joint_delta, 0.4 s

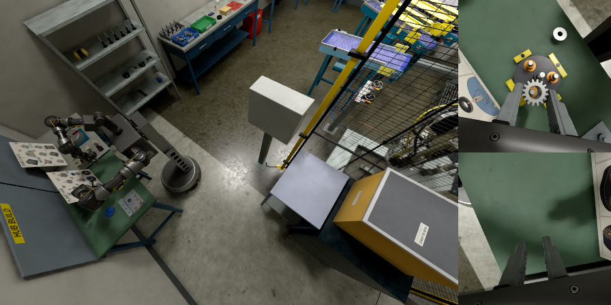R joints 111 39 -118 126 -69 5 80, 436 -270 976, 0 0 -100, 100 6 0, 24. L joints 101 13 -116 94 -46 30 46, 473 18 956, -31 -36 -88, -75 66 -1, 34. Torso joints 757. Base. Camera -126 1110 2245, -25 -35 -90, -69 72 -9

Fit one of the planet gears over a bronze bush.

R500500500500500500500500 L488499495494504492493488 B500500500
